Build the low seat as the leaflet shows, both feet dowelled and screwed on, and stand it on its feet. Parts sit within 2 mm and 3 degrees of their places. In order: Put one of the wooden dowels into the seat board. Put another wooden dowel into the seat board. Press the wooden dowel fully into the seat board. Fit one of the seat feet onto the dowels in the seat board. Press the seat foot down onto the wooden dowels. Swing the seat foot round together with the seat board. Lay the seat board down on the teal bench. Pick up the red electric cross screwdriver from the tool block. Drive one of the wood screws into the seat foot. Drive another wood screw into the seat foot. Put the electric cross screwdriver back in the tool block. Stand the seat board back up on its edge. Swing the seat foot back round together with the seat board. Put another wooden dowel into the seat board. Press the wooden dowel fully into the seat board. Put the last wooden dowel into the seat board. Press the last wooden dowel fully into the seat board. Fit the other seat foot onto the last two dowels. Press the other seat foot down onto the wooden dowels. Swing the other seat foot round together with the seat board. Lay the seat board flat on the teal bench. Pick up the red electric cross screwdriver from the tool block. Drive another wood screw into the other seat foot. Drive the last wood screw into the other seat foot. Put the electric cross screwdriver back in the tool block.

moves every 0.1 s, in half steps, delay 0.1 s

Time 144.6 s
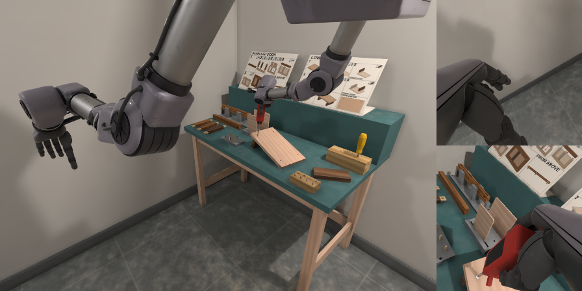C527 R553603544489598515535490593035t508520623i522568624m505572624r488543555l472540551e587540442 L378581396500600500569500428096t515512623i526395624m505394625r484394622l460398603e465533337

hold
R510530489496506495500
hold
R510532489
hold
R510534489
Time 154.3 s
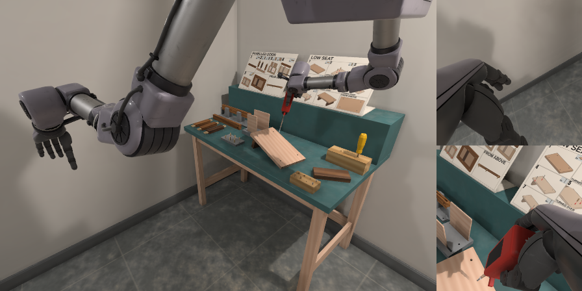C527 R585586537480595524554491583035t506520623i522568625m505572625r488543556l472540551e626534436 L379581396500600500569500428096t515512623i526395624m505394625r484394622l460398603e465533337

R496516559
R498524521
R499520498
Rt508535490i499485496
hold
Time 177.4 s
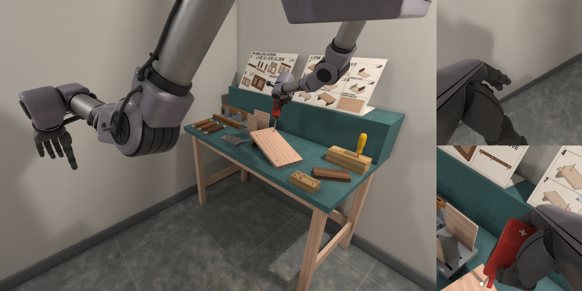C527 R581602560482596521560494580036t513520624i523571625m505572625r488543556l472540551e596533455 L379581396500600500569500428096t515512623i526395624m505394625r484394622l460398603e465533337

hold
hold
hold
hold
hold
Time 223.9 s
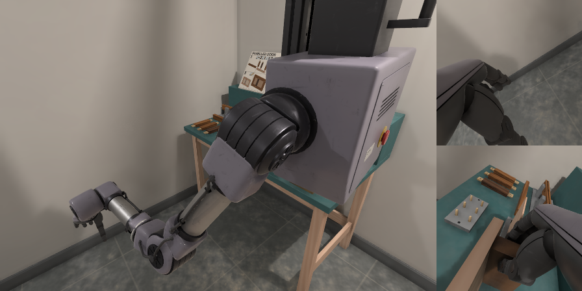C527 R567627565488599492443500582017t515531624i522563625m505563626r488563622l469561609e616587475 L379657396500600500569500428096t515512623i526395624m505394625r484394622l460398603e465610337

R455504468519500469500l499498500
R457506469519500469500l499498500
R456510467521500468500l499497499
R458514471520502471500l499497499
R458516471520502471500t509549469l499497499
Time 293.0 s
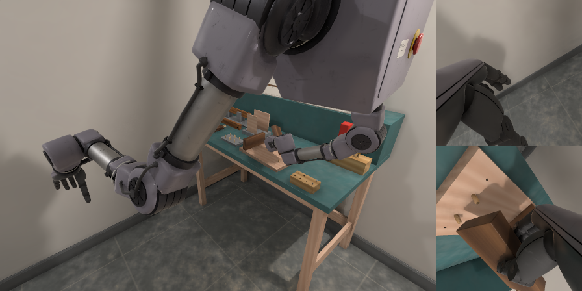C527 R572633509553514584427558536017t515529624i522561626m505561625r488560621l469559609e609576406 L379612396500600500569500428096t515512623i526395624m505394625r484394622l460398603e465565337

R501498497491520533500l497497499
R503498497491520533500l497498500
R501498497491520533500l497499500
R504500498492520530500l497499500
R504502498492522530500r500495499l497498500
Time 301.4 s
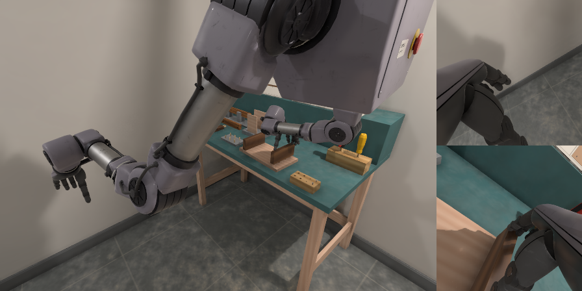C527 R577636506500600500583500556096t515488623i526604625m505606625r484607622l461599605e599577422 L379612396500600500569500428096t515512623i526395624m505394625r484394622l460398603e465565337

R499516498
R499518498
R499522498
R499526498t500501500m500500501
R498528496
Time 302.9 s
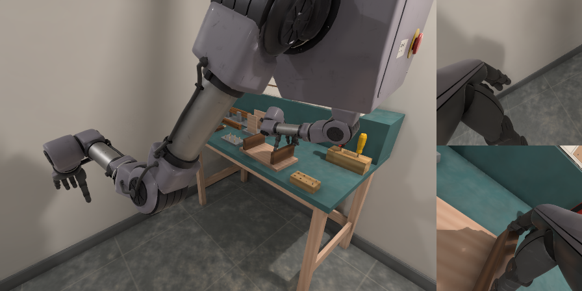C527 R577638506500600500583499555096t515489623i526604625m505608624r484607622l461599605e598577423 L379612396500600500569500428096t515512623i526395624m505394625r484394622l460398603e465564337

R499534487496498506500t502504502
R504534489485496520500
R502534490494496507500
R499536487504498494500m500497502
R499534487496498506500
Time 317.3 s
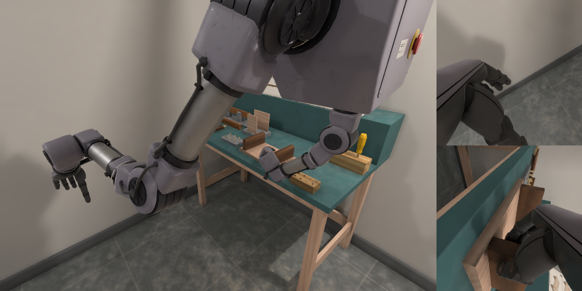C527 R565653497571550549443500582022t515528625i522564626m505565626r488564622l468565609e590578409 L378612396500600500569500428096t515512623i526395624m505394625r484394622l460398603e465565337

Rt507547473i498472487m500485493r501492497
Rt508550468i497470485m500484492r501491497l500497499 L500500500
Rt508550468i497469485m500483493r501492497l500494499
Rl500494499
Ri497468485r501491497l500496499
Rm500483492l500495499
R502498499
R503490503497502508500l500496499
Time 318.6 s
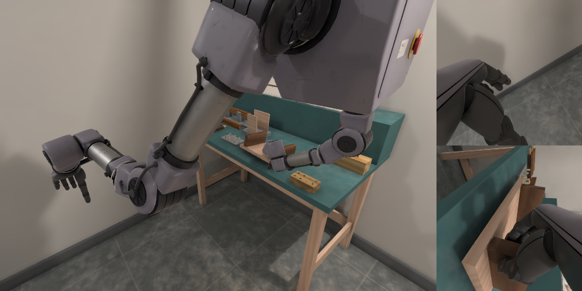C527 R568647498562566542443500582017t515531624i522562626m505563625r488563622l469562609e598578404 L378612396500600500569500428096t515512623i526395624m505394625r484394622l460398603e464564337

R524452520481502531500l499498500
R527456521480502529500l499498500
R531458523480500529500l499496499
R531460525481500531500l499497499
R533464524481502531500l499497499
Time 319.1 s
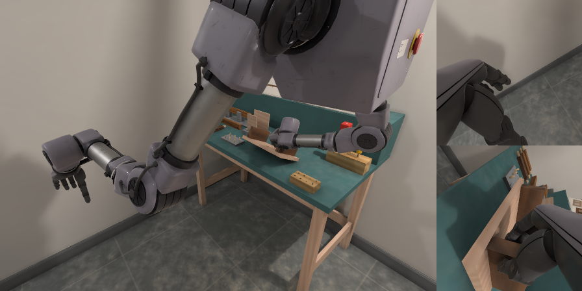C527 R574637502541587528443500582017t515531624i522563626m505563625r488563622l469562609e613575406 L378612396500600500569500428096t515512623i526395624m505394625r484394622l460398603e464564337

R536466525480502529500l499498500
R538468529478502530500l499498500
R539472528480502529500l499498500
R540476530481502531500l499497499
R542480529479502532500l499497499
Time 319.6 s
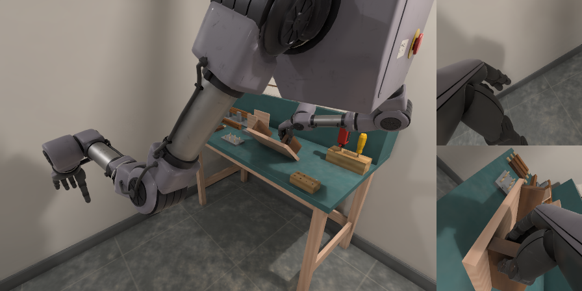C527 R582630508516598511443500582017t515531624i522563626m505563625r488563622l469562609e636565420 L378612396500600500569500428096t515512623i526395624m505394625r484394622l460398603e464564337

R543482531478500530500l499497500
R545486532478502530500l498498500
R545490532478502530500l498498500
R545494532480502529500l498497499
R539498528484502523500t509550467l498497500
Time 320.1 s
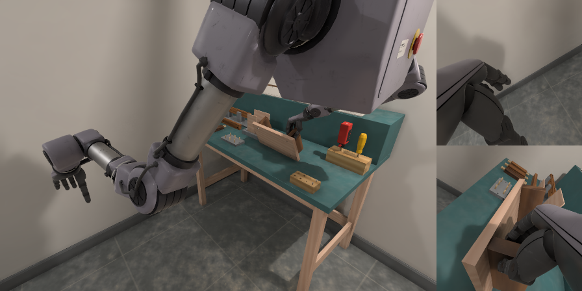C527 R592627514489599492443500582017t515531624i522563626m505563625r488563622l469562609e653544438 L379612396500600500569500428096t515512623i526395624m505394625r484394622l460398603e464564337

R531500523486502517500l498498500
R526502519487502515500m500484493l498498500
R525502517489502514500t509550468l498497499
R525504517489502514500l498497499
R523504516489502514500l498497500
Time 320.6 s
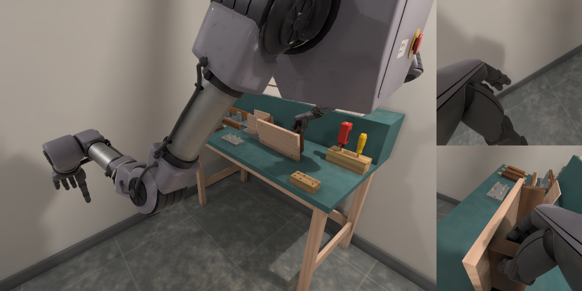C527 R598627519475595482443500582017t515531624i522563626m505563625r488563622l469562609e655534449 L379612396500600500569500428096t515512623i526395624m505394625r484394622l460398603e464564337

R524506518489502514500l498498500
R523504516489502514500l498498500
R524506520486500517500l498497499
R527508521485500520500l498497499
R524506520487502519500l498498500
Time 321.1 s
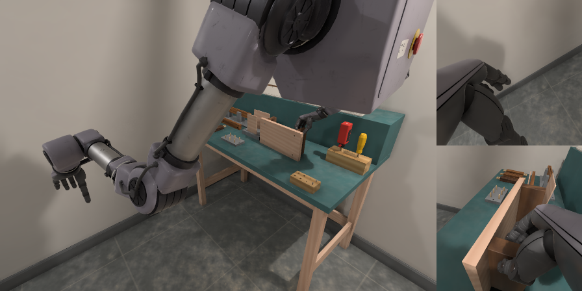C527 R603628522462589473443501582017t515530624i522562626m505563625r488563622l469562609e650536454 L378612396500600500569500428096t515512623i526395624m505394625r484394622l460398603e465565337

R520504515489502514500l498499500
R510502508493500508500l498498500
Rl498497500
Rl498498500
Rl498498500
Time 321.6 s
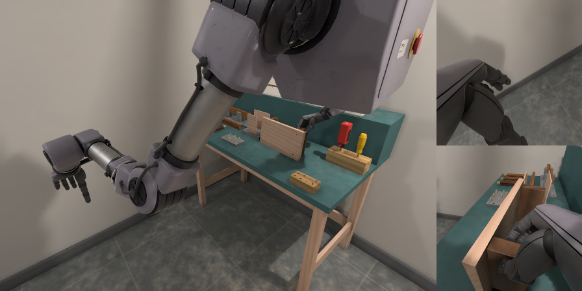C527 R607629525453582467443500582017t515530624i522562626m505563625r488563622l469562609e641541459 L378612396500600500569500428096t515512623i526395624m505394625r484394622l460398603e465565337

R501502502t507542479i498476490m500488495r500494498l498498500
Rt502515495i499491497m500496498r500498499l499499500
Rt499500500i500501500m500501500r500501500l500501500
Rt499500500
Rt500500499i500501500m500501500r500501500l500502500
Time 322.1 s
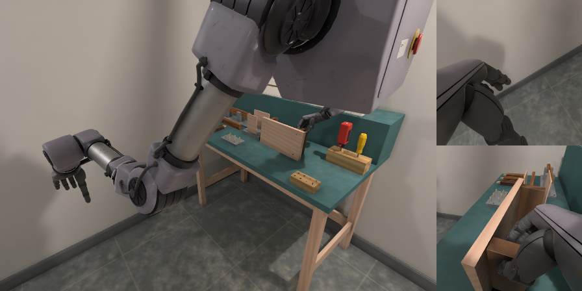C527 R607629525453582467443500582021t515528625i522563626m505564625r488564622l469562609e641541459 L378612396500600500569500428096t515512623i526395624m505394625r484394622l460398603e465564337

Rt500501499i500501500m500501500r500501500
Rt500499499i500503500m500503500r500503500l499503500
Rt500495500i501506500m500507500r499506500l499506500
Rt500492500i501508499m500509500r499509500l498509500
Rt500491500i501509499m500510499r499510500l498511500
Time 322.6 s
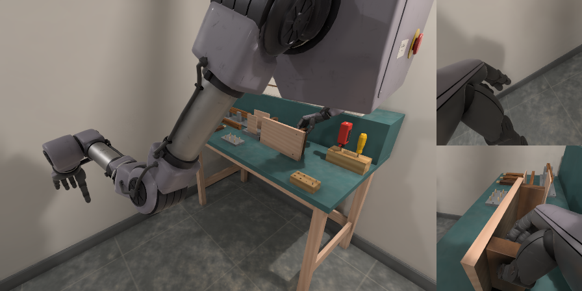C527 R607629525453582467443501582026t515526624i522567626m505567626r487567622l468566609e641542459 L378612396500600500569500428096t515512623i526395624m505394625r484394622l460398603e464565337

Rm500506500l498507500
Rt500498500i500503500m500502500r500503500
hold
Rm500499500r500499500
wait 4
R500498500
R506488504
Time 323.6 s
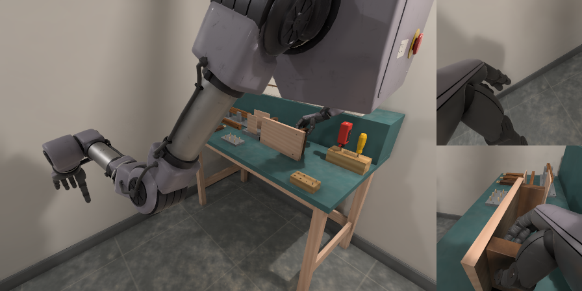C527 R607629525453582467443501582042t515518624i523575625m505576625r487576622l466576609e641542459 L378612396500600500569500428096t515512623i526395624m505394625r484394622l460398603e465564337

R513478509
R520466515
R524460520502502499500
R533454533503510497500
R540452548503518492500
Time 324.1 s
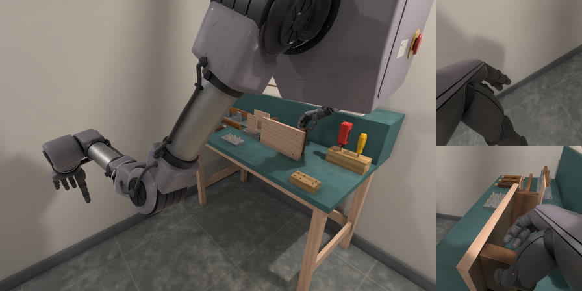C527 R610623528453582467444500583042t515518624i523575625m505576625r487576622l466576609e644537460 L378612396500600500569500428096t515512623i526395624m505394625r484394622l460398603e464564337

R544458561505528487500
R539466566509532485500
R534472564509534485500
R525476555508534483500
R514486535507528486500
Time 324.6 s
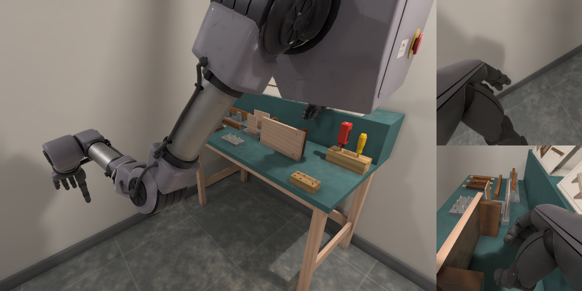C527 R620613543456588482464501593042t515518624i523575625m505576625r487576622l466576609e649526462 L379612396500600500569500428096t515512623i526395624m505394625r484394622l460398603e464564337

R500492520506522489500
R496498511505520491500
R491496509506516493500
R492498506504514494500
R488498503502512495500
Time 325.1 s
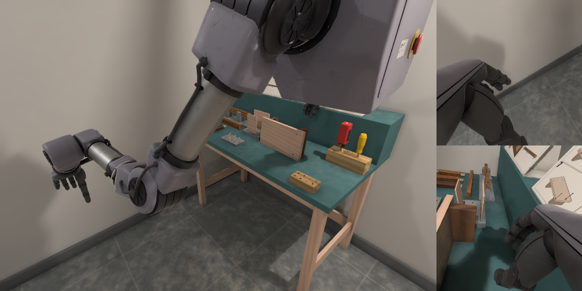C527 R622611549463593495484499599042t515518624i523575625m505576625r487576622l466576609e653521461 L378612396500600500569500428096t515512623i526395624m505394625r484394622l460398603e464564337

R489500501502512495500
R489498501505512496500
R492500502505512496500
R490500502503512497500
R488500503504514494500
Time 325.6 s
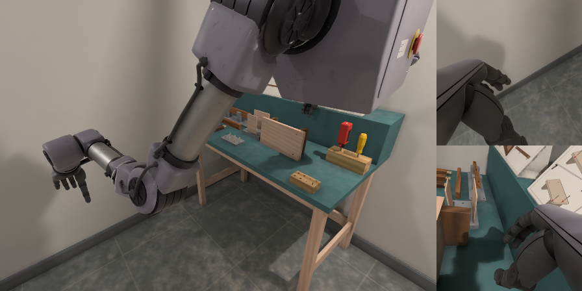C527 R619610550467594500494497600042t515518624i523575625m505576625r487576622l466576609e655525457 L379612396500600500569500428096t515512623i526395624m505394625r484394622l460398603e465564337

R486500504504516494500
R486500502505518491500
R485498505505518491500
R480498505506524489500
R475498507508530488500
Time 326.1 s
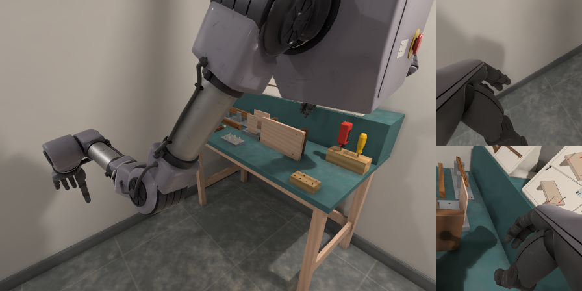C527 R617610551473596507506495600042t515518624i523575625m505576625r487576622l466576609e654532453 L378612396500600500569500428096t515512623i526395624m505394625r484394622l460398603e465565337

R470498507509534485500
R470498507508536483500
R472498506508536483500
R470500507508534483500
R471500509510534482500
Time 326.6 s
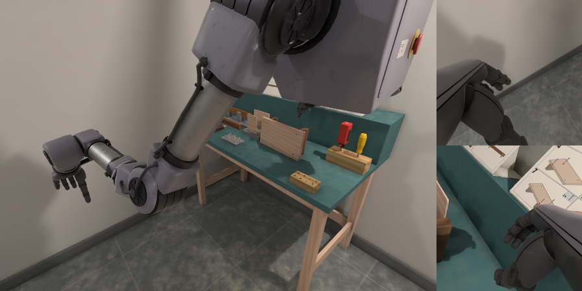C527 R610610553491598519535485592042t515518624i523575625m505576625r487576622l466576609e643547450 L378612396500600500569500428096t515512623i526395624m505394625r484394622l460398603e465565337

R470500507508534483500
R465502501508534483500
R455508492508534483500
R438516476508534483500
R423522463508534483500
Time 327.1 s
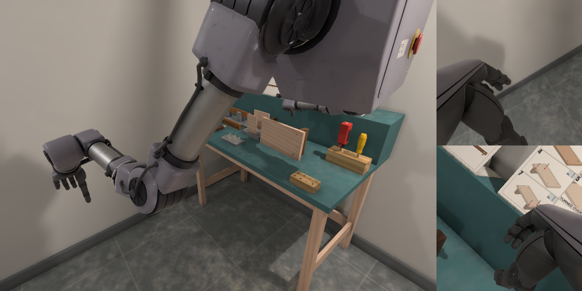C527 R602610554512596526559472576042t515518624i523575625m505576625r487576622l466576609e619563449 L379612396500600500569500428096t515512623i526395624m505394625r484394622l460398603e465565337

R409526451508534483500
R406528449506534484500
R420524455505528487500
R440516466504522489500
R469510481501512493500
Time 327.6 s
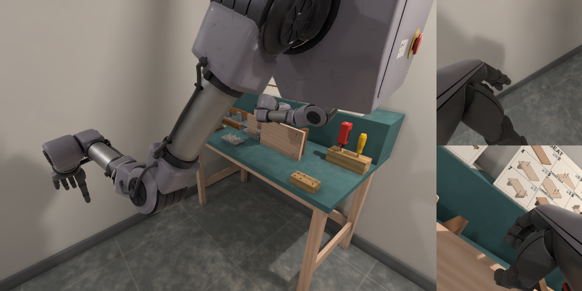C527 R584615544530592526572460556042t515518624i523575625m505576625r487576622l466576609e587570446 L378612396500600500569500428096t515512623i526395624m505394625r484394622l460398603e465565337

hold
R502502499500500500500
hold
R500500500
R501502502t500501500i500499500m500498500r500498500l500498500
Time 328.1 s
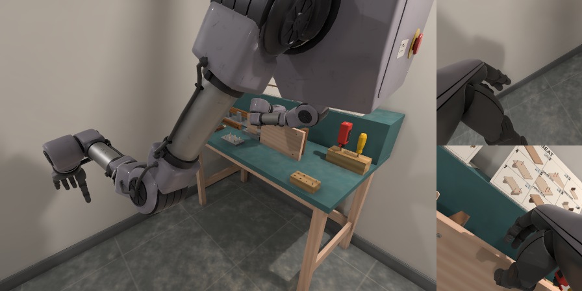C527 R578616541536590525575456550042t515518624i523575625m505576625r487576622l466576609e582569446 L379612396500600500569500428096t515512623i526395624m505394625r484394622l460398603e465565337

R506514504m500499500r500497500l501497500
R511528504t501513498i499493499m500496499
R513534505t500500501i500499500m500499500l500499500
R512532508t500503500i500498500m500498500
R512528508t500496501i500501500
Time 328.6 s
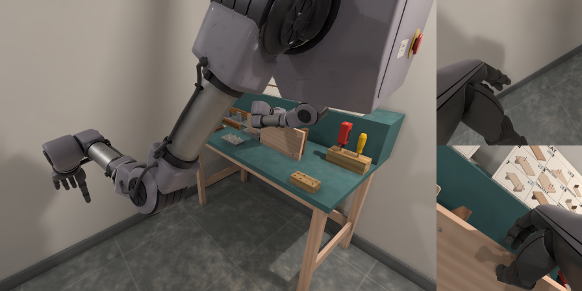C527 R580621542536590525575457550032t515525623i523571625m505573625r487573622l466573609e581569447 L378612396500600500569500428096t515512623i526395624m505394625r484394622l460398603e465564337

R510524507
R508522503
R507518506
R504512505
R501504502
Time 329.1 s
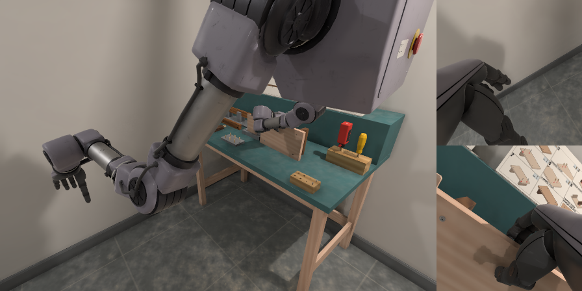C527 R582627543536590525575457550035t515522624i523572625m505572625r487573622l466574609e580567449 L378612396500600500569500428096t515512623i526395624m505394625r484394622l460398603e465565337

hold
R502500499499500498500
R500500500
hold
hold
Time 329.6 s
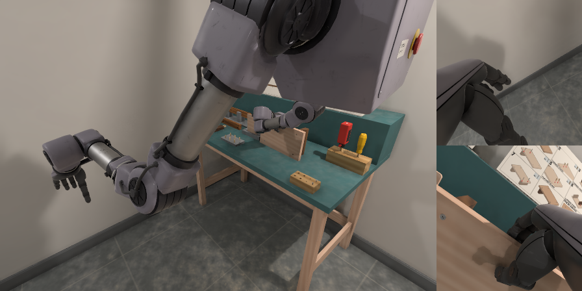C527 R583628543536590524574456550035t515522624i523572625m505572625r487573622l466574609e579567450 L379612396500600500569500428096t515512623i526395624m505394625r484394622l460398603e465565337

hold
Rt500503500i500498500m500497500r500496500l501497500
Rt500505500i500497500m500495500r500495500l501495500
Rr500495500l501495500
Rt500504500i500497500m500495500r500495500l500501500
Rt500504500i500497500m500495500r500495500l500502500
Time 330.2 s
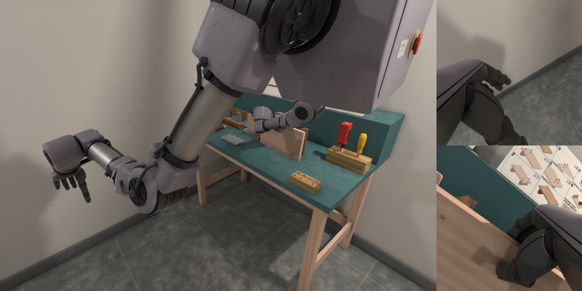C527 R583628543536590524574456551027t515526624i522569625m505567625r487568622l467570609e579567450 L379612396500600500569500428096t515512623i526395624m505394625r484394622l460398603e464564337

Ri500497501m500495500r500494500
Rt500501500i500497501m500495500r500494500
Rt500499500i500496500m500495500r500499500
Ri499494500m500500499r500500499
Ri499494500m500501500
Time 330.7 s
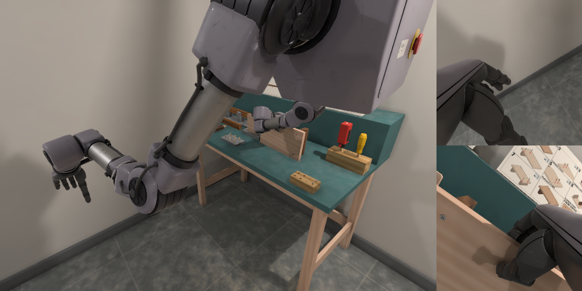C527 R583628543536590524574456551021t515526625i522564625m505561626r488563622l467572609e579567450 L379612396500600500569500428096t515512623i526395624m505394625r484394622l460398603e465564337

Ri500495500
Rt501512497i500495498m500496499r500498500
Rt503534487i499485493m500490496r500496499l500498500
Rt507550473i498476488m500485493r500494498l500497500
Rt508551469i498473486m500485493r501492497l500497500
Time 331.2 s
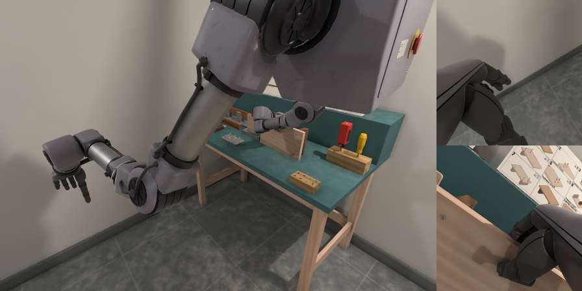C527 R582628543536590524574456551017t515529624i522560625m505561625r488563622l467572609e579567450 L378612396500600500569500428096t515512623i526395624m505394625r484394622l460398603e465565337

Ri498472486m500484492l500497500
Rm500483492l500497500
Rl500497500
Rr501492497l500497500
R503490503
R503478503
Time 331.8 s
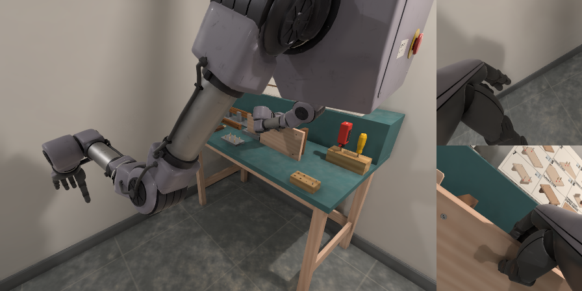C527 R582628543535591524575458551014t514531623i522560625m505560625r488563621l467569609e580567450 L378612396500600500569500428096t515512623i526395624m505394625r484394622l460398603e464564337

R503466503503504501500l500497500
R497460503501508506500l500496499
R494460501499514512500
R493472499497520517500
R495482498496524520500
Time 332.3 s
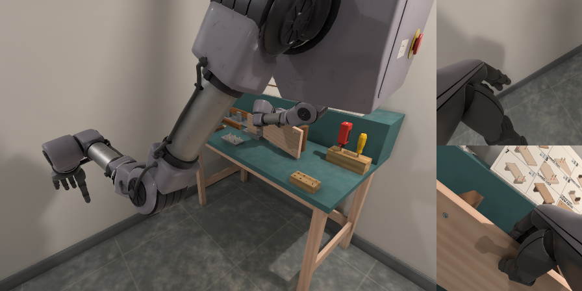C527 R582621542531593521581463546012t515533623i522560625m505559625r488561621l468564609e582568450 L378612396500600500569500428096t515512623i526395624m505394625r484394622l460398603e464565337

R495488498497524521500
R495486498497524521500
R497488497494524520500
R496488500494524520500
R495488498495524522500
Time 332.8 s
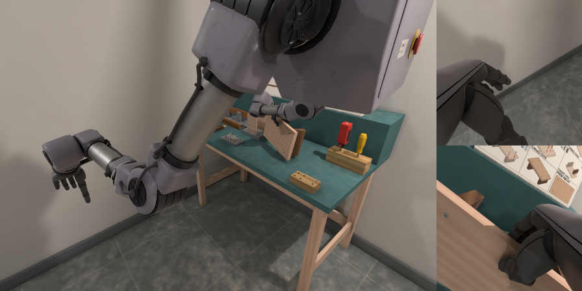C527 R580620541517598512593480530012t515533623i522560625m505559625r488560621l468564608e581565454 L378612396500600500569500428096t515512623i526395624m505394625r484394622l460398603e464564337

R495488498497524521500
R497488497496522520500t508546471i498472485l500499500
R497488497494522520500
R497488497495524522500
R497488499495524522500
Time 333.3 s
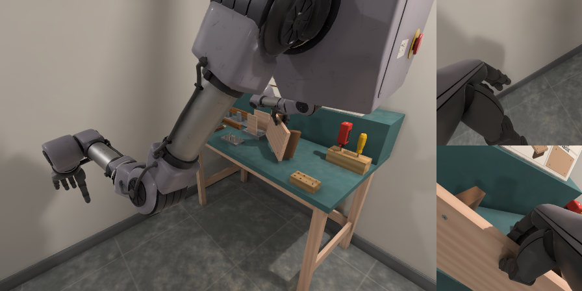C527 R578619539498600506600502508011t515534623i522560625m505560625r488560621l469563608e583562458 L378612396500600500569500428096t515512623i526395624m505394625r484394622l460398603e464565337

R497490497495524522500t508545472m500483491l500499500
R497490497495522522500
R498490496495522522500
R498496496495518518500
R500510500496512511500
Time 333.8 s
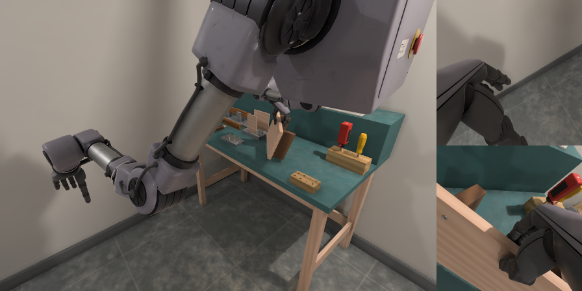C527 R577618538479598504597521486011t515534623i522560625m505560625r488560621l469562608e588560461 L379612396500600500569500428096t515512623i526395624m505394625r484394622l460398603e464564337

R500520500498506505500
R498522501
R507516501502500504500
R518506501502500508500
R534498498502500514500
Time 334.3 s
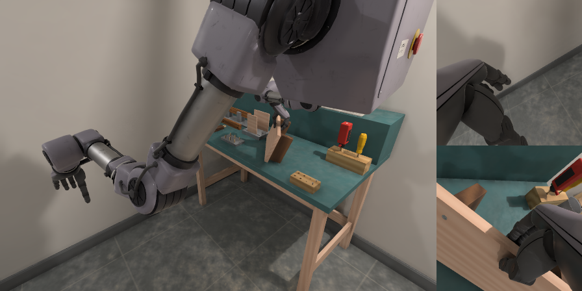C527 R577624538474597505595526482011t514534623i522560625m505559625r488560620l469562608e588560462 L378612396500600500569500428096t515512623i526395624m505394625r484394622l460398603e465565337

R546502494503500521500
R551508492505500524500
R555514490505500524500
R554520488503500525500
R551526487503500525500
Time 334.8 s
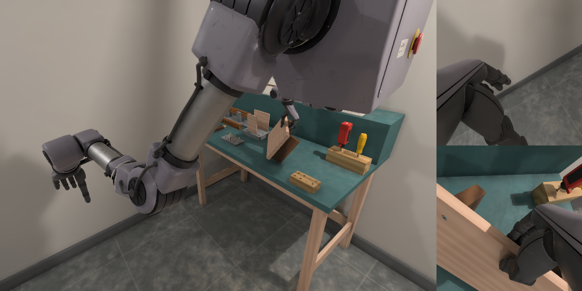C527 R587624536457590509588544484011t514533623i522559624m505559625r488560620l469562608e608560458 L379612396500600500569500428096t515512623i526395624m505394625r484394622l460398603e464564337

R550532488504500527500t509546470i498473487m500485493
R547538487503500525500
R543544489503500525500
R539548489503500525500
R534554487503500525500
